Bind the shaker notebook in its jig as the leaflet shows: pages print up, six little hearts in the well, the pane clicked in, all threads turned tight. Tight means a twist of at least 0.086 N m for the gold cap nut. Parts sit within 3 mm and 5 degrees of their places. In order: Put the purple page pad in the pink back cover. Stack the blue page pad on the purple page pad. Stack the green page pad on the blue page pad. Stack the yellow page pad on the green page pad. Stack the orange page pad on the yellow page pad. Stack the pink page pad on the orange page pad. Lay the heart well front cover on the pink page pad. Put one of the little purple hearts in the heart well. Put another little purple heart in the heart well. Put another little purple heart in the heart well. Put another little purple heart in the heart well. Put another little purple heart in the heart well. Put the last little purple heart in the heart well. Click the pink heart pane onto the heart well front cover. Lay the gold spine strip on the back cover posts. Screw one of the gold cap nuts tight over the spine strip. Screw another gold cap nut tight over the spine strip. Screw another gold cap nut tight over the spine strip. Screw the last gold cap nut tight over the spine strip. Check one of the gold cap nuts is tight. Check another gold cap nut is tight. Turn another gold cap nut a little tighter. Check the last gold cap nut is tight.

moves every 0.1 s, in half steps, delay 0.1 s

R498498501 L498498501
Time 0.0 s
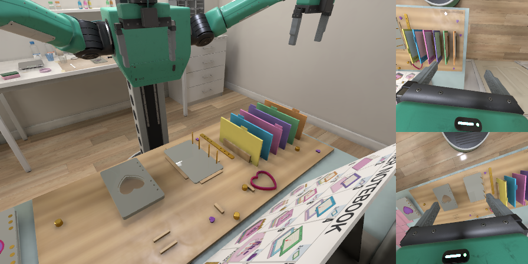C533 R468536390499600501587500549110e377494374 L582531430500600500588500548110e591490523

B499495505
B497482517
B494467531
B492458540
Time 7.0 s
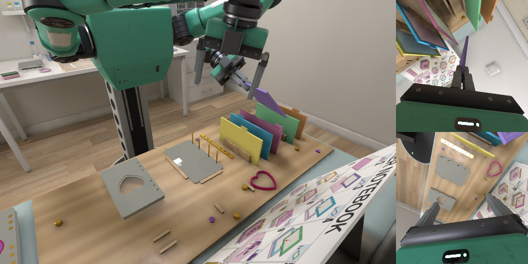C533 R513544362484599505594517470110e429498372 L538562411558537428569431520004e568497506

L465498472510528445500e507542464
L455500464510526449500e496532449
L441504454508524455500e476510425
L427510443507520462500e459498402
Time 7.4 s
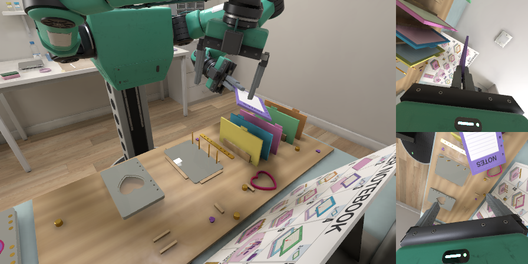C533 R513544362484599505594517470110e429498372 L530563403553520417539408502004e568505496

L421512439505518469500e448498398
L436508452503512479500e458500424
L461504472500508487500e473502455
L482502491
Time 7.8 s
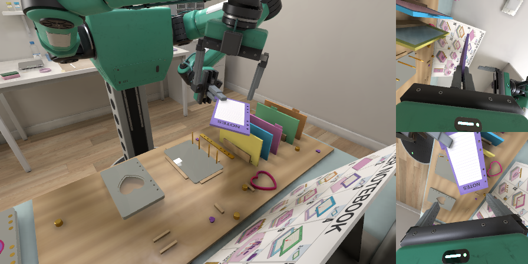C533 R512544362484599505594517470110e429498372 L516565392547513412519402495004e558504476

hold
L498498501500500500500
hold
R499500503
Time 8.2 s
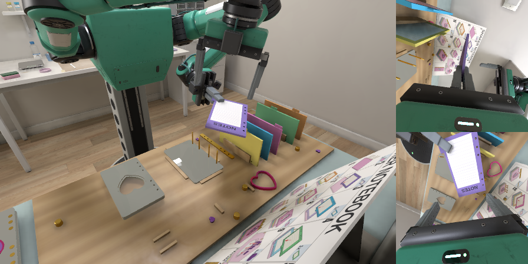C533 R513544362484599505594517470110e429498372 L514566391545512412517401495004e556505473

R502508510500498500500
R507520521500496500500
R517538536498492501500
R527554549497490499500
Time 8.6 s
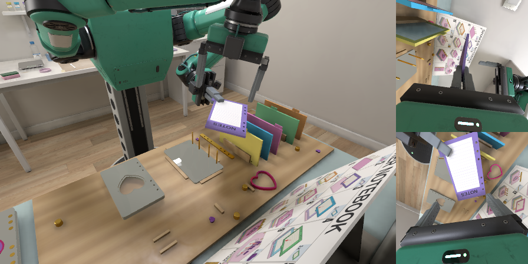C533 R514548365483598505594517472110e429499372 L514566391545512412516401495004e556505473

R526560552499490498500
R520562544500492500500
R509556529500494500500e517522503
R499546516
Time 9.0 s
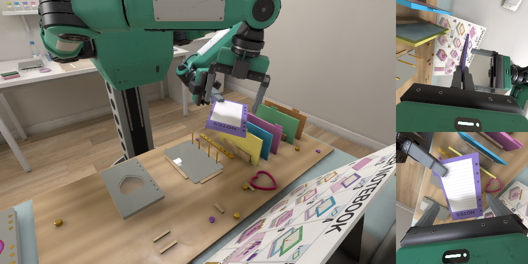C533 R520561375483599503596517479110e434505373 L514566391545512412517401495004e556505473

R494530507
R495516503
R496506500
R497500499500500500460
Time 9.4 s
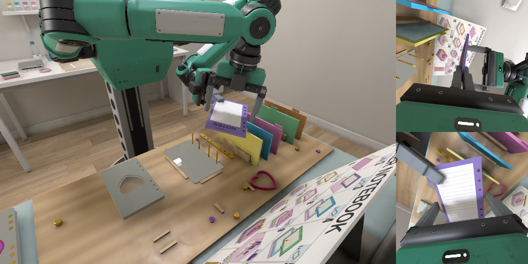C533 R519568377483599503596517479110e434507373 L514566391545512412517401495004e556505473

R498498501500500500460
R499498503500500500460
R498498501499500498490
R496498502499500498490 L496498502500500500524
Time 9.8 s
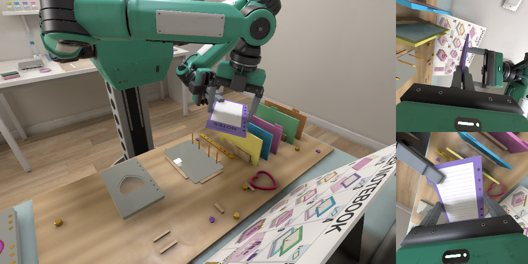C533 R519568376483599503596517479096e434507373 L514566391545512412517401495004e556505473

R496498502500500500490
hold
hold
L497498503
L491496515
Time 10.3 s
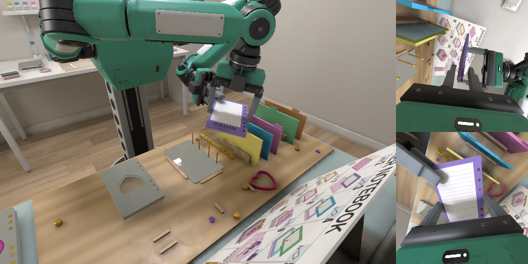C533 R519568376483599503596517479096e434507372 L514566391545512412517402495028e556505473

L484494532
L480494547499496507500
R496498502 L479494554498490519500e508516503
R490506502499492498500 L492500544494480534500e515530504
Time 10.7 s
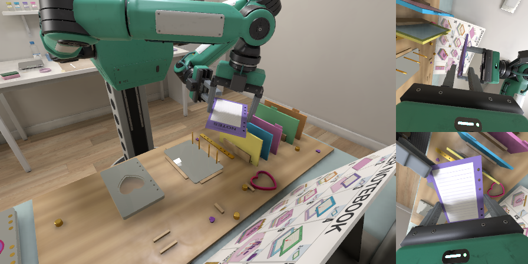C533 R519568376483599503596517479096e434507372 L512565395546512412517402495028e557506474

R479514503500480496500 L507508530491474546500e520548510
R463528506503464492500 L514512520489470553500e525554517
R448540511504450489500 L517512517490468555500e525556521
R438548513504442489500 L516512515490468555500e524554524
